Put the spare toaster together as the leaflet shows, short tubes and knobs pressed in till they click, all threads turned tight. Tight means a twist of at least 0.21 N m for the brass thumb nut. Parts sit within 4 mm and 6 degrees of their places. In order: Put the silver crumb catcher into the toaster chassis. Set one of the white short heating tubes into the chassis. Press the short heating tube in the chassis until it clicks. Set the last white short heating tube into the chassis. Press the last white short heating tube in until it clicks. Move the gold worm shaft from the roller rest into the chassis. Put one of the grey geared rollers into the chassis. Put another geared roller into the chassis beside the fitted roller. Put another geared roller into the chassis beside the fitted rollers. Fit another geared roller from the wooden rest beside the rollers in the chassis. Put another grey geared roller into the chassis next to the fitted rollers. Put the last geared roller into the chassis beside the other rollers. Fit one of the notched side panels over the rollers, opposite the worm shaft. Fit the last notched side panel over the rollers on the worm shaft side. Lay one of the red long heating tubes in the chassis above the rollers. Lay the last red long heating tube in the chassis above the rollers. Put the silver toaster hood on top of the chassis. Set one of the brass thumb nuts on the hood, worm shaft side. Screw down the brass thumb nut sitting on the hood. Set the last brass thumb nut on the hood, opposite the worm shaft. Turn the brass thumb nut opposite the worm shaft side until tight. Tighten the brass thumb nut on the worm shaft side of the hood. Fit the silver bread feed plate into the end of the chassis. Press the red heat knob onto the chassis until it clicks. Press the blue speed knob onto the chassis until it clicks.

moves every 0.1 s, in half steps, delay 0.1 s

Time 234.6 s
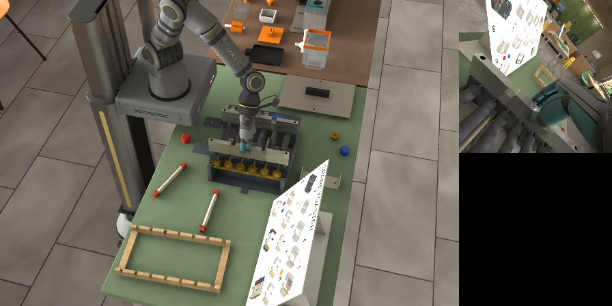C550 R507824528501600502473502404009t511529604i517551605m503551605e459722577

R500514500500502500500
R500514500
R500512500
R500512498
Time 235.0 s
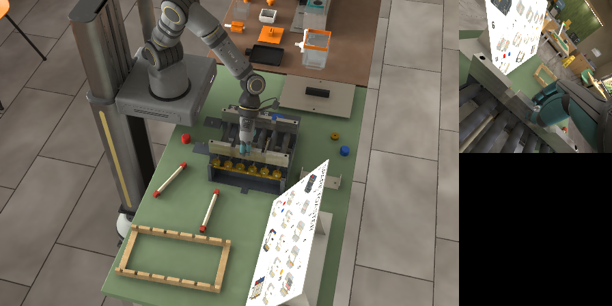C550 R507827528501600502472502404009t511529604i517551605m503551605e460723575

R500510500
hold
hold
Rt502513496
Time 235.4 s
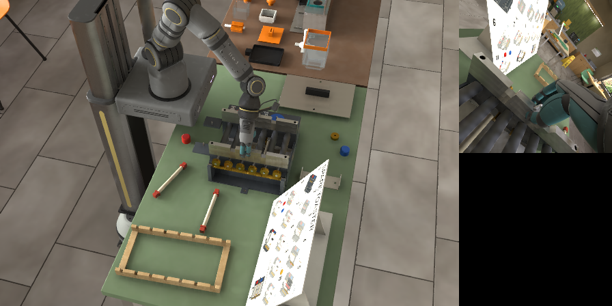C550 R507828528501600502472502404009t511529604i517551605m503551605e461724575

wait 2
R502502498t501508498i500496499m500496499
Rt500501500i500499500m500499500
Rt500499500i500501500m500501500
Rt500499500i500502500m500502500
Rt500499500i500503500m500503500
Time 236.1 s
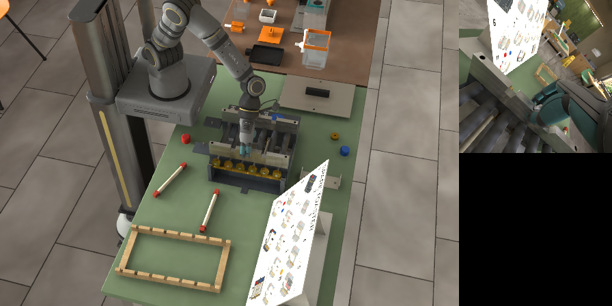C550 R507828528501600502472502404012t512527605i518551605m503551605e461724574

Rt500498500i500503500m500503500
Rt500497500m500503500
Rt500497500
Rt501497500i500501500
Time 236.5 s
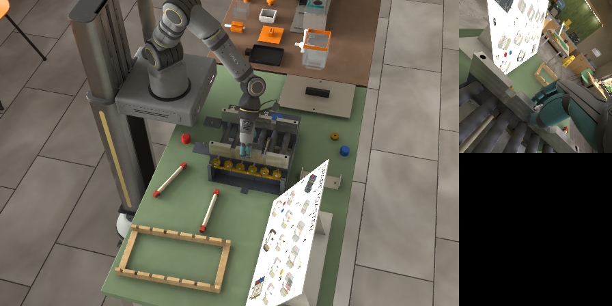C550 R507828528501600502472502404017t512525605i518554605m503555605e461724574

Ri500501500
R500490500i500502500
R498472500
R492450498500506500500t500499500m501501500
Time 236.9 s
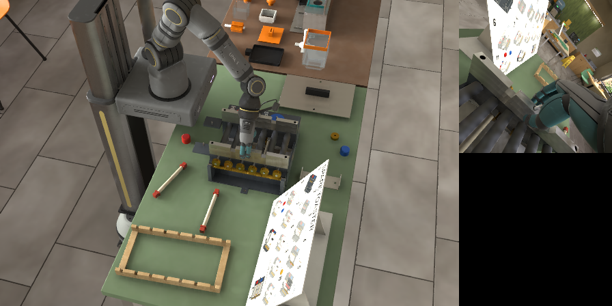C550 R507828528501600502472502404021t512522605i518556605m503556605e461724574

R476432498500520502500
R452430497502540504500m500501500
R422444499504564508500
R398464498506584510500
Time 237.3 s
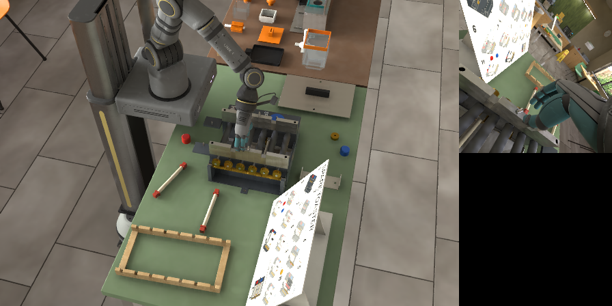C550 R502818528500600502459502409022t512522605i518557605m503557605e457721579

R382482496508598510500
R374494496508606510500
R370498494510608510500
R370500496512608508500
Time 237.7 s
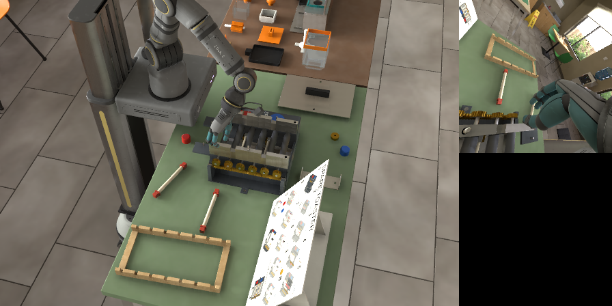C550 R480814528498600508414502450023t512522605i518557605m503557605e454720579

R370500496512608506500
R370502496512608504500e475508462
R368508496512608502500
R374522496512604500500
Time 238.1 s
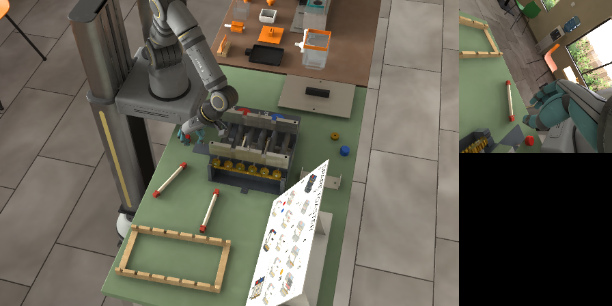C550 R459815527503599514400502509023t512522605i518557605m503557605e450721574

R388548496512592500500
R410576496510574500500
R438610497506550500500
R464632499502530500500
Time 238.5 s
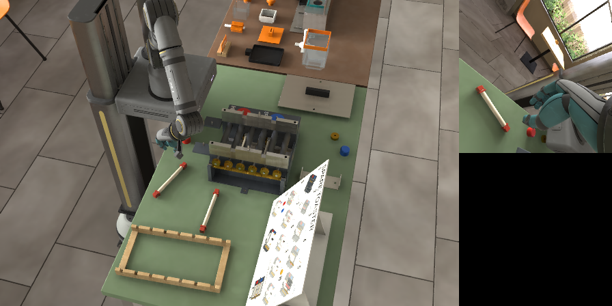C550 R444823527510598517413500550023t512522605i518557605m503557605e447724566

R484644502e506568414
R494634502e507570424
R498608500
R500576500
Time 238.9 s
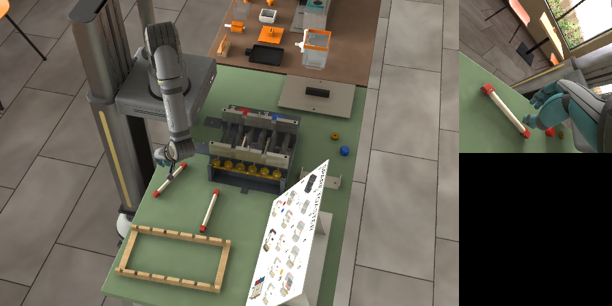C550 R441845527512598517418500558023t512522605i518557605m503557605e448735552

R502542500
hold
hold
hold
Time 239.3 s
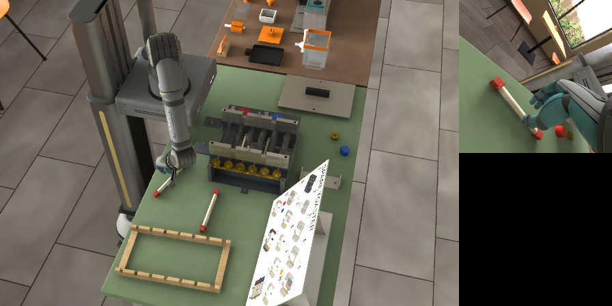C550 R441853527512598517418500558023t512522605i518557605m503557605e449740547

hold
R500514500
R502530500502500500500
R502540500
R502540498
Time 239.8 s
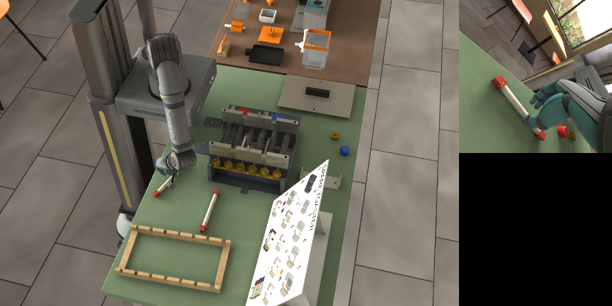C550 R441856527512598517418500557023t512522605i518557605m503557605e449742546

R500528500
hold
hold
Rt500503500i500499500m500498500
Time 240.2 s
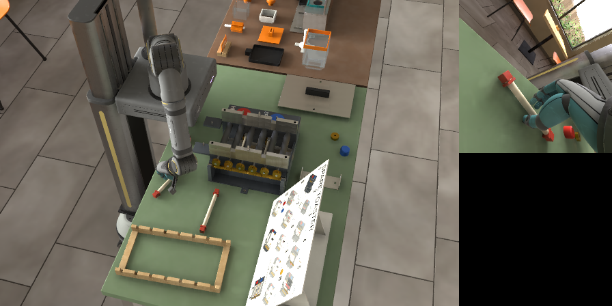C550 R441860527512598518418500558023t512522605i518557605m503557605e450746543

Rt500506500i500496500m500495500
hold
Rt500505500i500496500m500495500
Rt500505500i500496500m500495500
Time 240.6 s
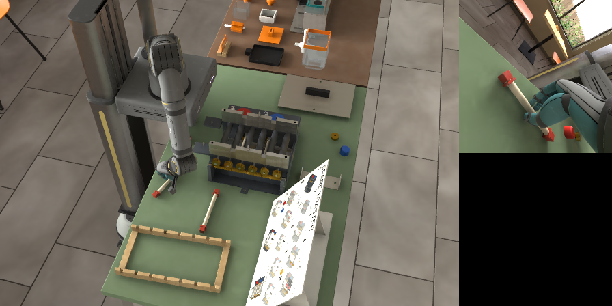C550 R441860527512598517418500557014t512527605i518553605m503553605e450746543

Rt500505500i500496500m500495500
Rt500501500i500496500m501500500
Rt500503499i500499500m500499499
R502500500t501508497i500497499m500497499
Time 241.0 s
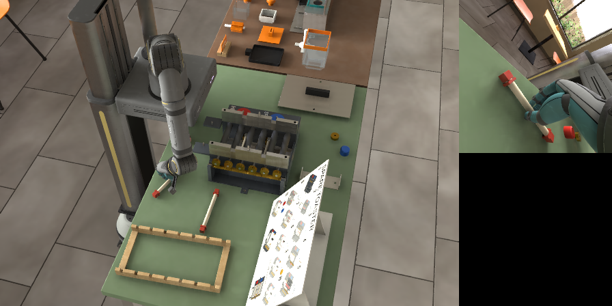C550 R441860527512598517418500557009t512528605i518550605m504550606e450746543

Rt502514495i500494497m500495498
Rt502516494i499491497m500494498
Ri499491497
hold
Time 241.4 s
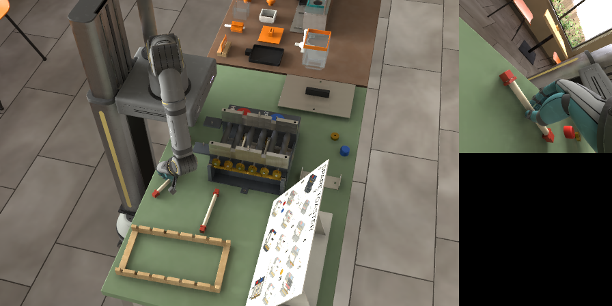C550 R441860527512598517418500557007t513531604i518550605m503550605e450746543

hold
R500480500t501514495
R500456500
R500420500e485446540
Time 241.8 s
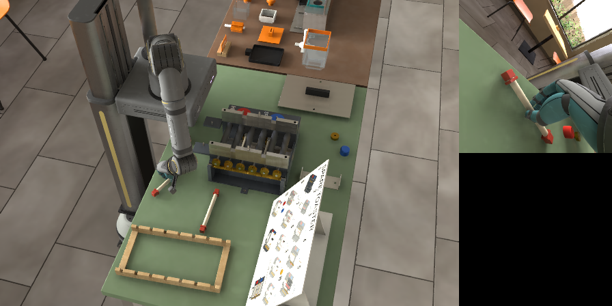C550 R441859527512598517418500557007t513531604i517550605m503549605e450745544

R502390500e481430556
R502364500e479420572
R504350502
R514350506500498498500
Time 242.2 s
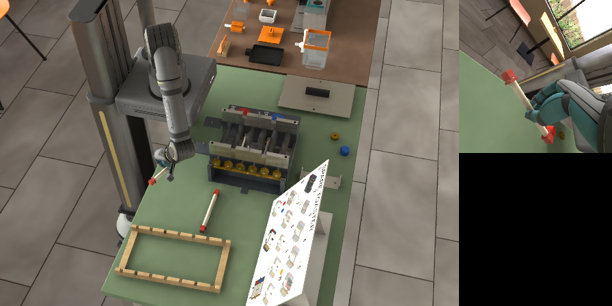C550 R441841526512598517418500557007t513531604i517550605m503549605e448735552

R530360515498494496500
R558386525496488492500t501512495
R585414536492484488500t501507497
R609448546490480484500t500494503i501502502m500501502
